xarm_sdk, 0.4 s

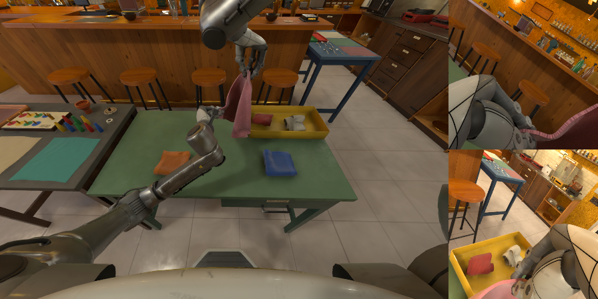R 672 -80 1186, 13 -2 -99, 47 -88 8, 0, tips 17 44 134, 26 58 136, 6 57 134, -11 52 132. L 673 19 1025, 70 -63 -35, -68 -74 -3, 0, tips 17 -40 136, 25 -54 136, 7 -54 137, -11 -52 132. Base. Head 0 50. Camera 133 0 1415, 64 0 -77, 0 -100 0
right.set_servo_cartesian([672.2, -80.4, 1186.1, 175.3, -6.1, 28.3])
right.set_gripper_position(0)
right.move_thumb(17.5, 43.7, 133.7)
right.move_index(25.5, 57.7, 135.7)
right.move_middle(6.2, 56.9, 134.4)
right.move_ring(-11.1, 52.0, 131.7)
left.set_servo_cartesian([673.5, 19.1, 1025.0, -175.8, -69.4, -46.5])
left.set_gripper_position(0)
left.move_thumb(16.6, -39.8, 135.8)
left.move_index(24.7, -53.7, 135.6)
left.move_middle(7.1, -54.3, 137.2)
left.move_ring(-10.9, -51.6, 131.5)
base.move(0.0, 0.0, 0.0)
head.move(-0.1, 49.9)

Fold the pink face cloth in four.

right.set_servo_cartesian([669.3, -88.7, 1181.8, 175.0, -8.6, 39.8])
right.move_thumb(18.2, 58.2, 127.7)
right.move_index(22.8, 47.5, 131.2)
right.move_middle(6.1, 55.3, 133.2)
right.move_ring(-11.1, 51.9, 131.7)
left.set_servo_cartesian([671.2, 30.4, 1034.7, -172.2, -61.8, -55.9])
left.move_thumb(19.6, -64.7, 127.2)
left.move_index(21.9, -42.0, 131.0)
left.move_middle(6.0, -45.2, 132.8)
left.move_ring(-10.9, -52.0, 131.5)
base.move(-0.1, 0.0, 0.0)
